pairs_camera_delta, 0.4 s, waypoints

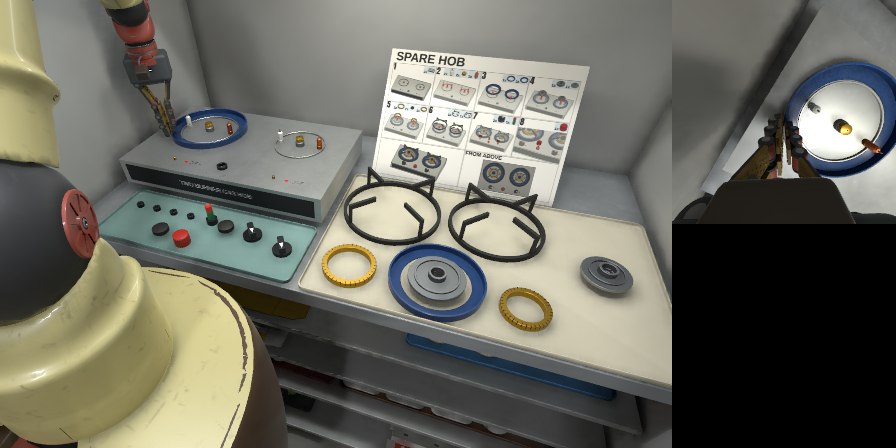R -423 -248 1011, 4 75 66, 96 -22 19, 2. Base. Camera 1381, -1 -75 -66

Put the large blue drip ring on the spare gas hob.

position x=+0 y=+1 z=+1 rotation rx=-0.4 ry=-0.1 rz=+0.1 grip=+10 | base forward=+0 left=+0 turn_left=+0.0
